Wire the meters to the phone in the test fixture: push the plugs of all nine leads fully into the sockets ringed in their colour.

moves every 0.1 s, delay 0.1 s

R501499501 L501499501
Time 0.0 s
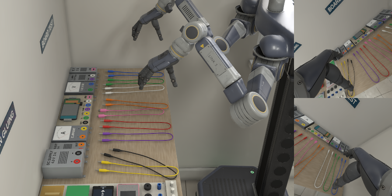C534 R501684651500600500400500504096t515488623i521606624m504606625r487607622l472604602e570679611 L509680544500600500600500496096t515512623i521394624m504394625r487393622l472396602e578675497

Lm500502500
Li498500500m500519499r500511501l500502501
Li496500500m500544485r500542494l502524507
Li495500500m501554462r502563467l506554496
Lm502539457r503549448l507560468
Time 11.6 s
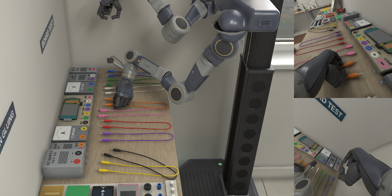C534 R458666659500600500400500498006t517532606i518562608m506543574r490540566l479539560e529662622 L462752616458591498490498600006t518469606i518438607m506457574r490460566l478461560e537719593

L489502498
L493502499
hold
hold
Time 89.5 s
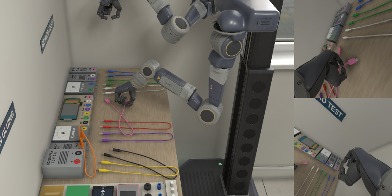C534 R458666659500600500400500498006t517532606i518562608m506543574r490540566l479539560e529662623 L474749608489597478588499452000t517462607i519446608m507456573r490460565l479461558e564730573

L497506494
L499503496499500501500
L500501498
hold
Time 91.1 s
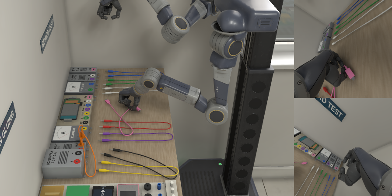C534 R458666659500600500400500498006t517532606i518562608m506543574r490540566l479539560e529662623 L480752607480597486558500418000t517462607i519446608m507456573r490460565l479461558e571730575

hold
Ll500500501
Lt500501500i499498500
Lt500504500i499495500m500500501r500500501
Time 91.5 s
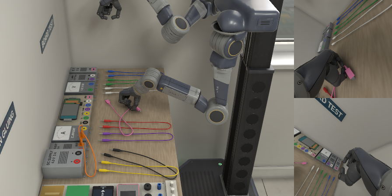C534 R458666659500600500400500498006t517532606i518562608m506543574r490540566l479539560e529662623 L480752607480597486558500418000t517462607i519446608m507456573r490460565l479461559e571730575

Lt500507500i499493500l500500501
Li499494500r500500501
hold
hold
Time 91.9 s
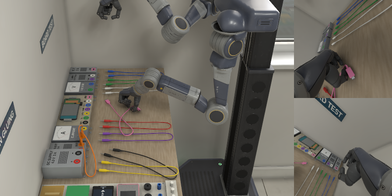C534 R458666659500600500400500498006t517532606i518562608m506543574r490540566l479539560e529662623 L480752607480597486558500418006t517468607i518438608m507456574r490460566l478461560e571730575

hold
L501499500
L501495500
L501490501
L501485501
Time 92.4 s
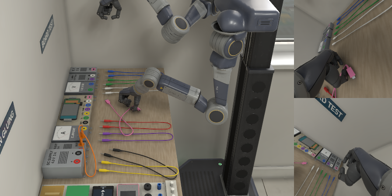C534 R458666659500600500400500498006t517532606i518562608m506543574r490540566l479539560e529662623 L480751607480597486558500418007t517469607i518438608m507456574r490460566l478461560e571730574

L502479499
L504470495498498502500
L506463490496496505500
L508459487495495506500e491498492
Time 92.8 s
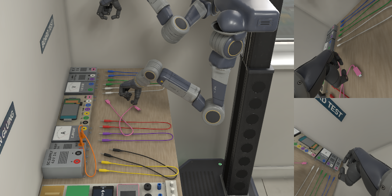C534 R458666659500600500400500498006t517532606i518562608m506543574r490540566l479539560e529662623 L480740605478596484559500419007t517469607i518438608m507456574r490460566l478461560e567730573

L508459487495494506500e487497490
L506467489495495505500
L505477493496497504500
L503486496498498502500
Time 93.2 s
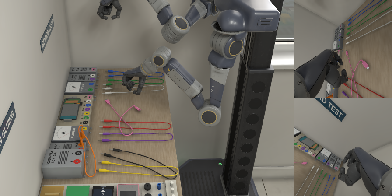C534 R458666659500600500400500498006t517532606i518562608m506543574r490540566l479539560e529662623 L483724600471592475565500424007t517469607i518438608m507456574r490460566l478461560e563729570

L502492498499499501500
hold
hold
hold
Rt500496501i499504500 L498496497503495497500
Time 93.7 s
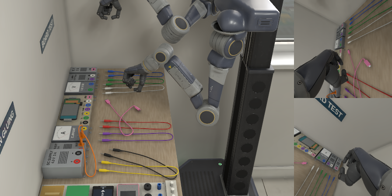C534 R458666659500600500400500498006t517532606i518562608m506543574r490540566l479539560e529662623 L483721599470592473566500425007t517469607i518438608m507456574r490460566l478461560e561729569

L495492491506490494500
Rt500497500i500503500 L493489486509486492500
R501501500 L492487482512483490500
R504510495497497500500 L492485480514481490500
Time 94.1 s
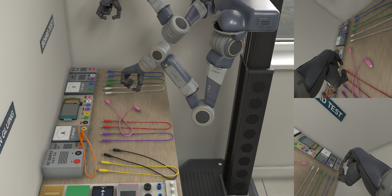C534 R458666659500600500400500498011t517528607i517566608m506543574r490540566l479539560e529662623 L481719595480596478575500434007t517469607i518438608m507456574r490460566l478461560e554727566

R508520489495494499500 L492485480514481491500
R512531483492491499500 L492486480515481492500
R514539478490488499500 L493486480516480493500
R514543476489487498500e517516493 L493486479516480495500
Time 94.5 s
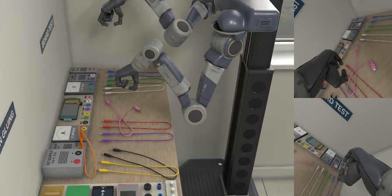C534 R461677652502600491401501488011t517528606i518566608m506543574r490540566l479539560e535668620 L478712586500600500592500462007t517469607i518438608m507456574r490460566l478461560e544722562

R513544477489487497500e515515495 L493486479516481496500
R513543477489488497500e513515497 L493486480516481497500
R513543477490488497500e513516498 L494487480516481498500
R513543477490487496500e509515500 L495487480517481500500
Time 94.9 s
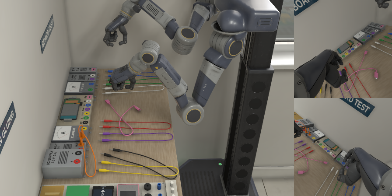C534 R466694642508597478404501471011t517528606i518566608m506543574r490540566l479539560e540673618 L475707578503597522599500487007t517469607i518438608m507456574r490460566l478461560e542721561

R513543476490487495500e506513502 L495487480517481501500
R513543476490487495500e505513502 L495487480517481502500
R513544476490488495500e503514504 L495487480516481503500
R513544476491488494500e502515505 L496488481516481505500
